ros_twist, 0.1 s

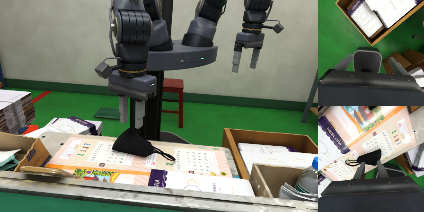R 443 -527 794, -1 0 -100, -95 -32 0, 35. L 445 -30 877, 0 0 -100, 0 -100 0, 110. Camera 893 -838 1062, -69 61 -38, 65 76 6

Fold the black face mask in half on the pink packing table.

right_twist: {linear: {x: 0.000, y: 0.000, z: 0.000}, angular: {x: -0.01, y: 0.01, z: 0.25}}
right_gripper: {position: 0.035}
left_twist: {linear: {x: 0.000, y: 0.000, z: 0.000}, angular: {x: 0.00, y: 0.00, z: 0.00}}
left_gripper: {position: 0.110}
